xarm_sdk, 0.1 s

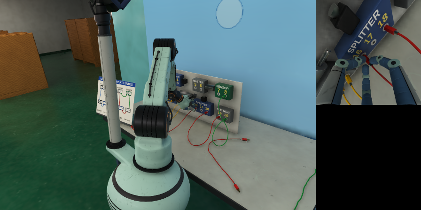R 570 298 115, 71 -11 -69, -70 -15 -70, 13, tips 0 -15 146, 11 5 143, -17 2 144. Base. Camera -413 -542 738, 57 71 -41, 76 -65 -7
arm.set_servo_cartesian([570.1, 298.0, 115.3, -134.7, -10.3, -88.4])
arm.set_gripper_position(79)
arm.move_thumb(0.0, -15.0, 146.0)
arm.move_index(10.8, 5.5, 142.7)
arm.move_middle(-16.7, 1.5, 144.4)
base.move(0.0, 0.0, 0.0)

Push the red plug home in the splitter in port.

arm.set_servo_cartesian([565.4, 298.1, 112.6, -135.2, -10.2, -89.4])
arm.set_gripper_position(100)
arm.move_thumb(0.0, -17.3, 146.4)
arm.move_index(13.4, 7.5, 144.9)
arm.move_middle(-15.6, 6.1, 145.5)
